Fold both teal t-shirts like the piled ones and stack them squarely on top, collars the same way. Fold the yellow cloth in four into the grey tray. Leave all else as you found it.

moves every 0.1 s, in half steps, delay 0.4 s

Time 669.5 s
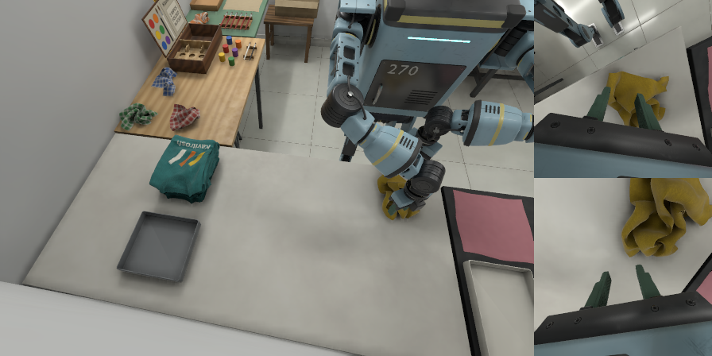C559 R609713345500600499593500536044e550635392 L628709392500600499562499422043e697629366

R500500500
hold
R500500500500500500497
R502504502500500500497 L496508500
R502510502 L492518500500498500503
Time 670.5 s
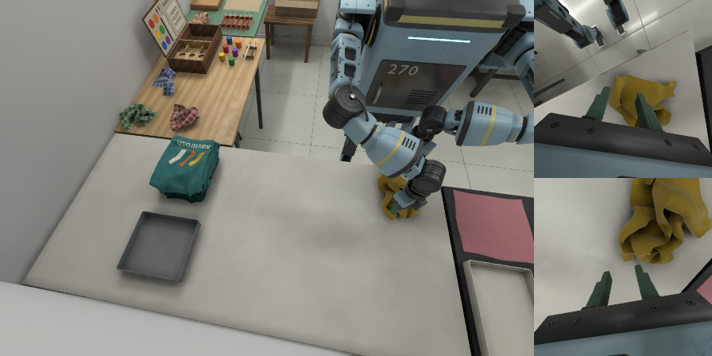C559 R611716347500600500590500543041e552636391 L625712395500600500563500423046e694632366

R500534500 L498538500e494520504
R500536500 L500538500
R500538500 L500536500
R500540502 L500534500
R500534500 L500528500
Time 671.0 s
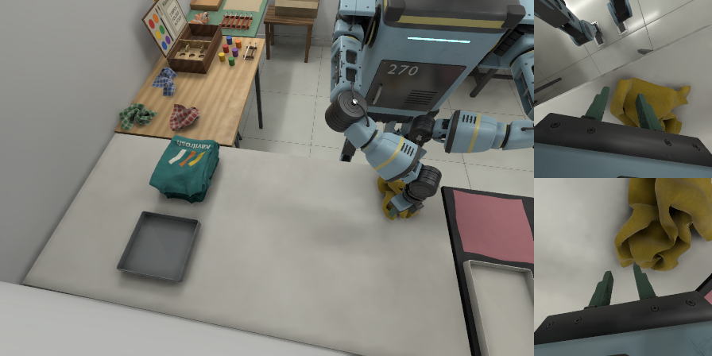C559 R612724347500600500590500543036e554641392 L623723395500600500565500424046e689639367

R500526498 L500522500
R500520500 L500516500
hold
hold
hold
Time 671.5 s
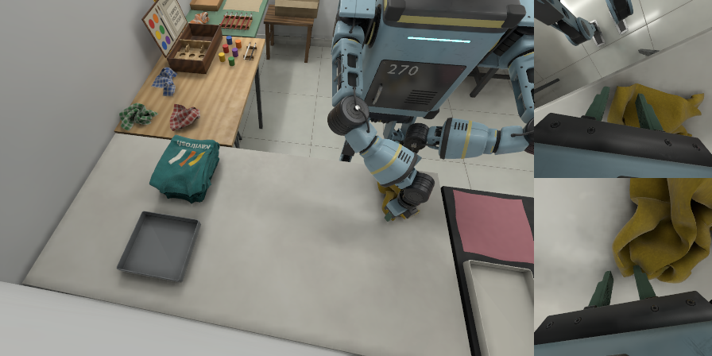C559 R612734347500600500590500543036e558647393 L623731395500600500565500424046e688645368

hold
hold
L502500500
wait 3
R502502502500500500495 L502502498500500500493
R506502502500500500489 L502504498500500500486
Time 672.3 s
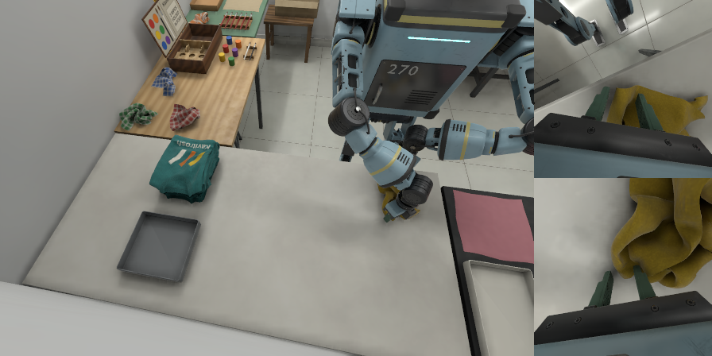C559 R612735348501600500590500543036e558648394 L623733395500600500565500424046e688646369

R508502504
R506502502500500500494 L502500500500500500493
R504502502
R504502502500500500495 L502500498500500500490
R504502504 L500500498500500500490
R504502502500500502495 L500500498500500500495
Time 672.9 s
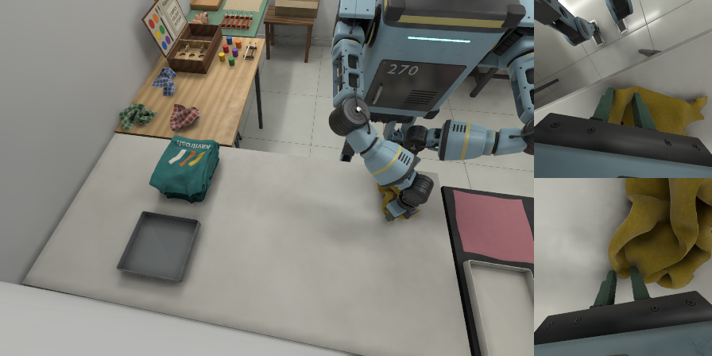C559 R613735348501600500590500543025e559648394 L623733395500600500565500424032e689646369

R504502502 L500500498
R504502502 L502500498
hold
hold
R500502500498500500495 L500500500500500500495
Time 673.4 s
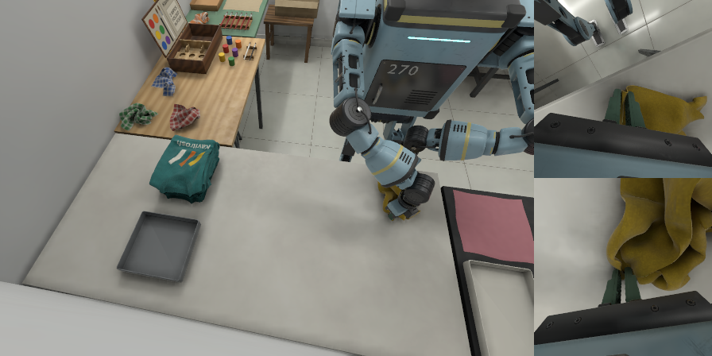C559 R614735348500600500590500543008e560648393 L623733395500600500565500424010e689646369

L500500500500500500495
R500504500500500500500
hold
hold
hold
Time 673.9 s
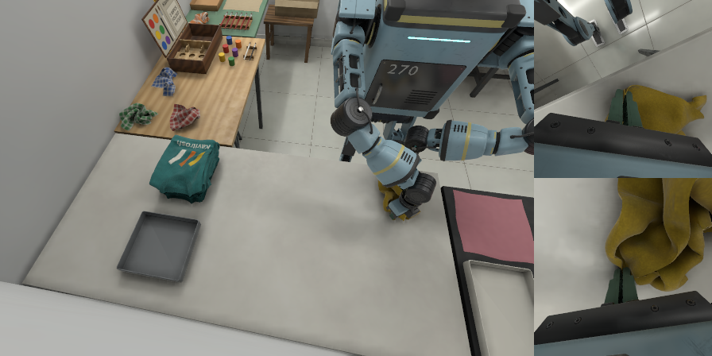C559 R615735349500600500590500543002e560648393 L624733395500600500565500424003e689646369

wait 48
R498486496500506500500 L500484500
R496466492500514500500 L500468500
R491444488500522498500 L502450498e507464490
R491432488500528498500 L504440498e509458489
R487428487500530500500 L502434496e512456491
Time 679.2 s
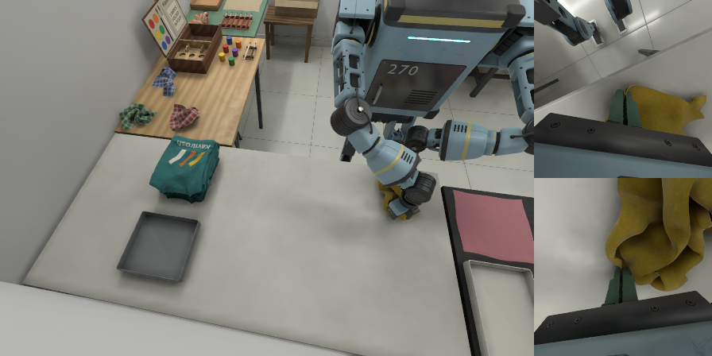C559 R615735349500600500590500543002e560648393 L624733395500600500565500424003e689646369

R487430487500530500500 L504438496e514460493
R487436489500532500500 L506442494e514462495
R485442491502532500500 L508446494500500500500e514464495
R486446493500530500500 L506448494
R482450495500530500500 L510454491500502500500
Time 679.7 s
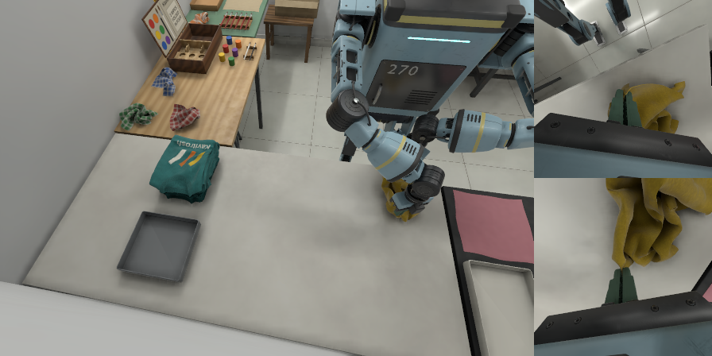C559 R612719345500600499598500521002e555640392 L624718394500600499565500424003e691637367

R480452495498532500500 L511454487498506500500
R478456495498532498500 L513456487498510500500
R476460497498532500500 L513458485498512500500
R474460497498532500500 L515462483498512500500
R472460498496532500500 L515462483496512500500
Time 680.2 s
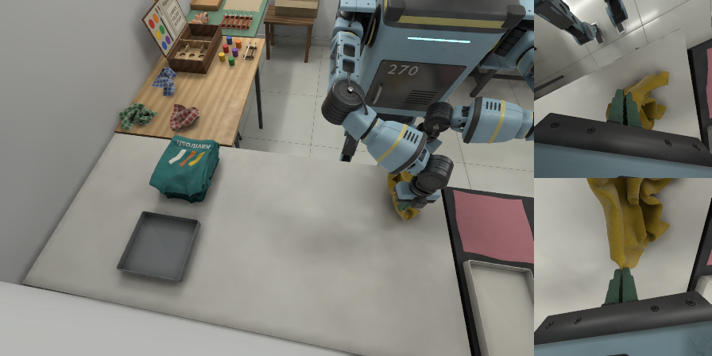C559 R608703343500600499600500491002e550631391 L626704392500600499564500423003e696628365

R472462500496532498500 L517462481496514500500
R472464500496532498500e472470510 L517462481496516500500
R470464500496532500500 L517462479496516500500
R472462502496530500500 L515464477496518500500
R474464503496530498500 L515464477496518498500
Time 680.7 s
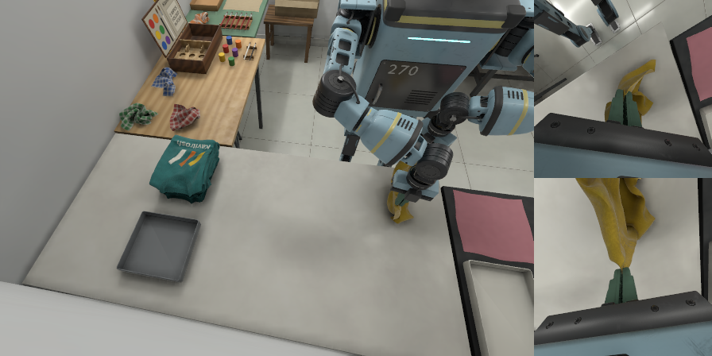C559 R601692342499600496592499462002e543624392 L630692387499600496555498417003e702620366

R474462501496532498500 L513462477496516498500e518468507
R474460503496532498500 L511460477496516500500
R476460505496532498500 L509460477496516500500
R478460505496532498500 L509460475496514498500
R480460507496530496500 L509460473496516498500
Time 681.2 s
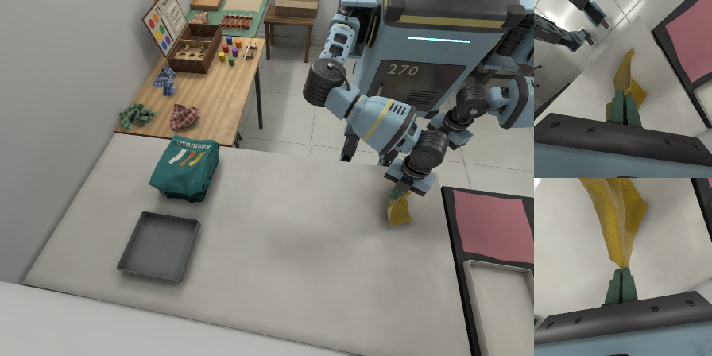C559 R593682343498600492577496437002e535617395 L635682381498600493541494409003e709613368

R479458511496530496500 L506460472496516498500
R481458513496532496500 L506460470494516498500
R481460515498532496500 L504458468494516500500
R481460515498530496500 L504458466496518498500
R481458517496530498500 L504460464496518498500
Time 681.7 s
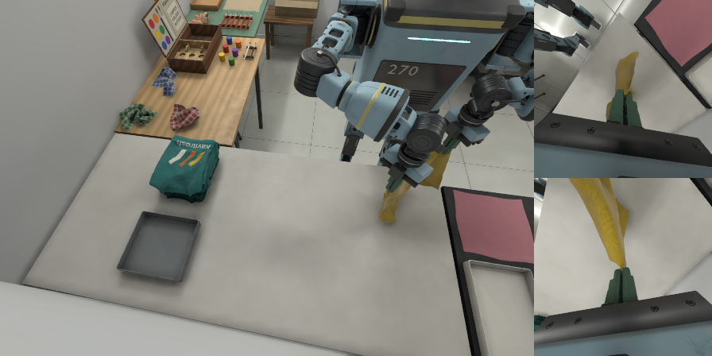C559 R587671344498599489555492417002e529611399 L637671375498599490527491404003e714606370

R483458519494532496500 L502460460494518498500e504480508
R483460521496532496500 L504460460494518498500e504480508
R483460523496530496500 L502458460494518498500e502482506
R485460523496530496500 L502460458496518498500
R485458523496532494500 L500458458496520496500
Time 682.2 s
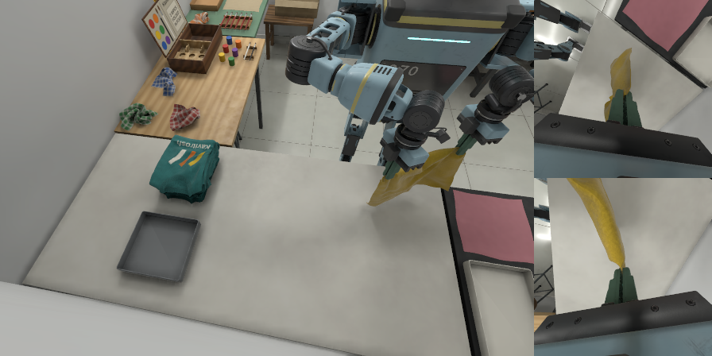C559 R582660348497599486528487405002e523605403 L638660365497599486511486402003e717602372

R485458525496532494500 L500458456494520496500
R487464525496528496500 L498464460494518498500
R489468523496524496500e487478521 L500468464494516498500
R493476516496518496500 L500476472496512498500
R495484512498512498500 L499482482498508498500
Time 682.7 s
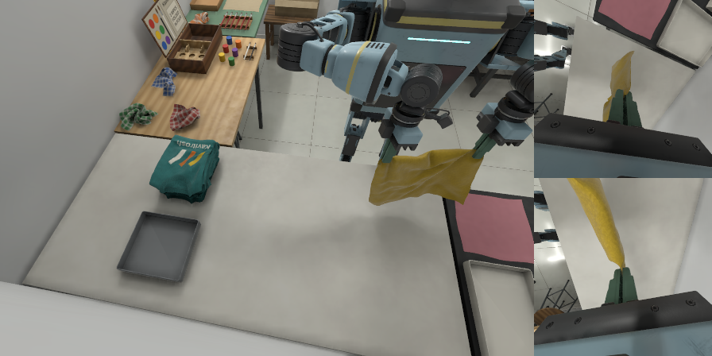C559 R578649355496598482498482402002e517600409 L639648354496598482493482402003e718597374

R496494506 L499494490
hold
hold
hold
hold
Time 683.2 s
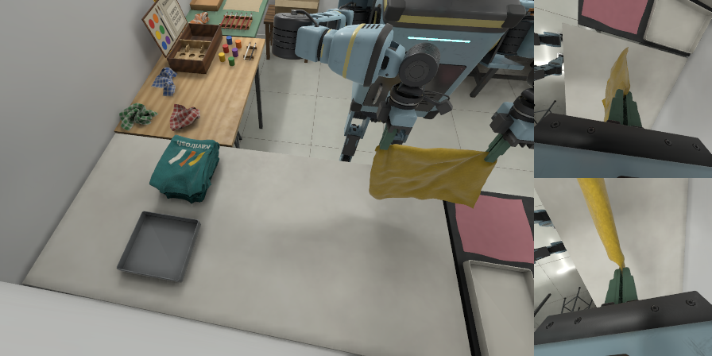C559 R575642360495598480481479404002e514595414 L638642347496598480481479404003e716595374

hold
hold
hold
hold
hold
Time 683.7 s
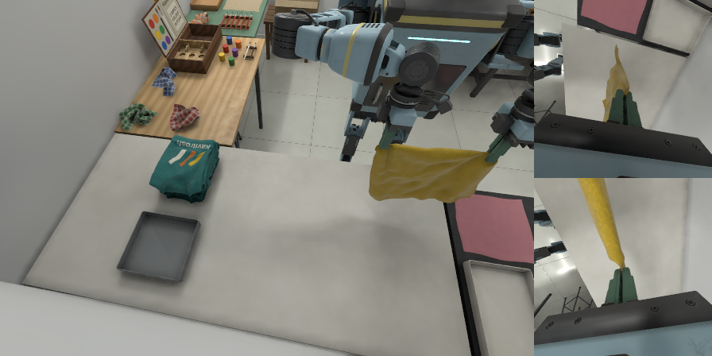C559 R575642360495598480481479404002e514595414 L638642347496598480481479404003e716595374

hold
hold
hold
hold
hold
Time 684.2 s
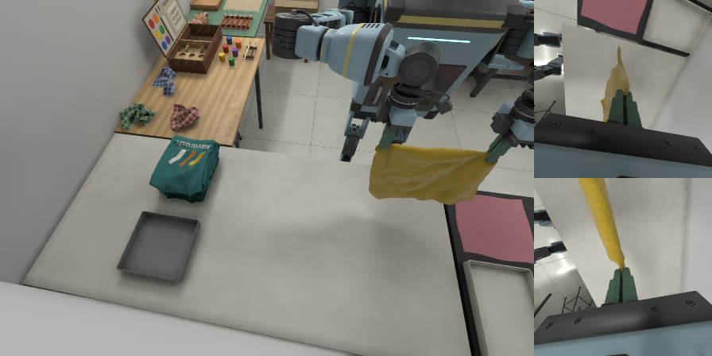C559 R575642359495598480481479404002e514595414 L638642347496598480481479404003e716595374

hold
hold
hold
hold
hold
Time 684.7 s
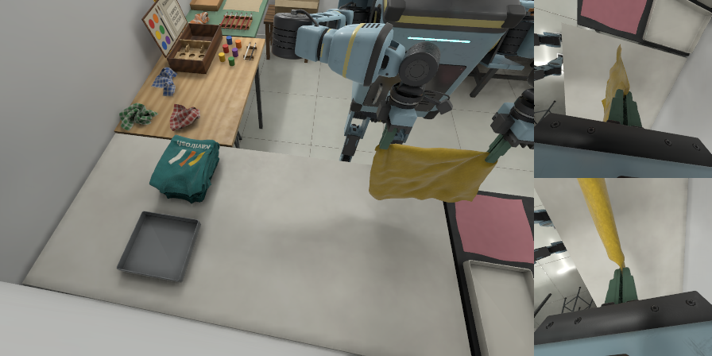C559 R575642359495598480481479404002e514595414 L638642347496598480481479404003e716595374

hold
B501499500
B505494500
B512487499
B519479499
B524473498
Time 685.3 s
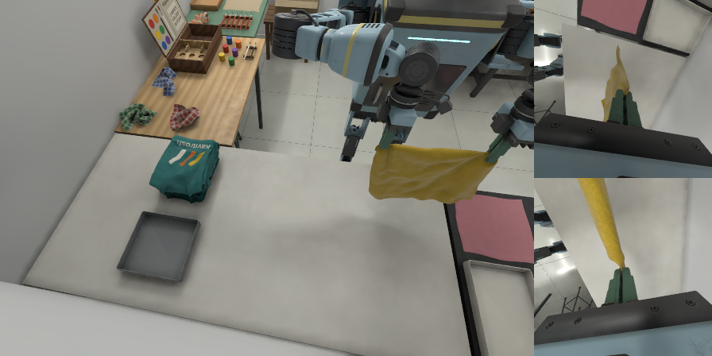C559 R575642359495598480481479404002e514595414 L638642347496598480481479404003e716595374

B527470498
B529469498
B528470498
B525473499
B520478499
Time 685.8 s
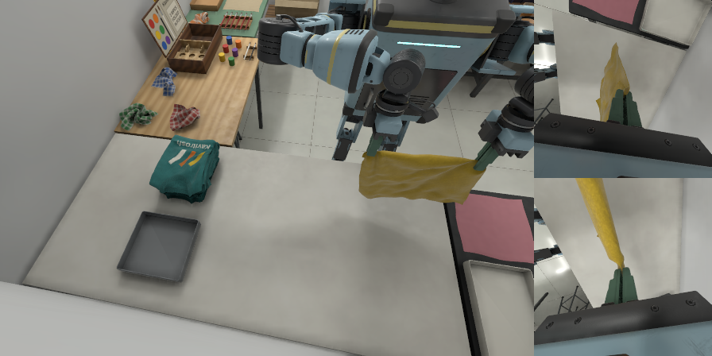C559 R563642353495598480481479404002e504595409 L626642340496598480481479404003e707595368

B513485499
L504498504 B506493499
hold
hold
hold
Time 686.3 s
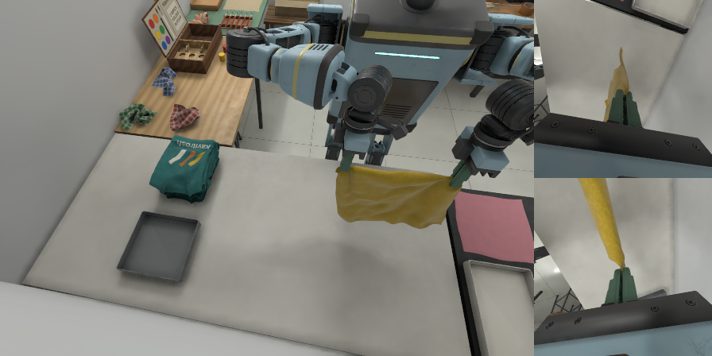C559 R545642342495598480480480404002e486595399 L608642329496598480480480404003e688595356

hold
hold
hold
hold
hold
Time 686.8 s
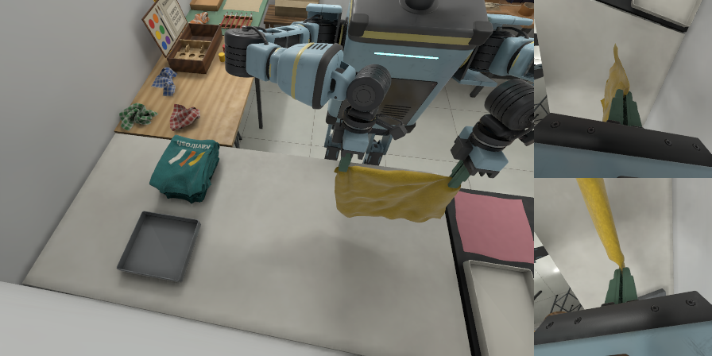C559 R545642343495598480480479404002e484595398 L608642329496598480480479404003e686595355

R500506492 L500510492
R497512482 L497522484498500500500
R496518472498500500500 L495536474
R496520466496500500500 L494544466498500500500
R494522464496500500500 L494550464496500500500
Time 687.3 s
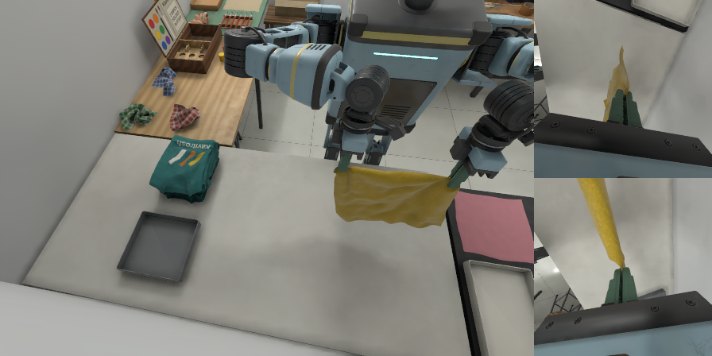C559 R545642342495598480480479404002e484595398 L608642329496598480480479404003e686595355

R494522462496500500500 L494548464
R496522462 L494548464496500502500
R496522464496500500500 L494548464
R496522464 L494548464496500500500e488520493
R494520462496500500500 L494548464e486518493
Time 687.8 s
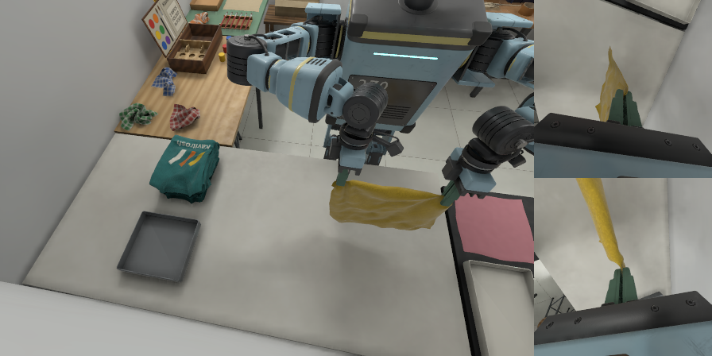C559 R544647334495597478480477405002e486598395 L606653321496597478480477405003e684601353

R494522462 L494548466496500500500e486522493
R496524464496498502500 L494548466e486526493
R496518466 L494542468e486524493
R496516470498500500500 L494538472496500502500e488520495
R497514480 L497530480e492516496
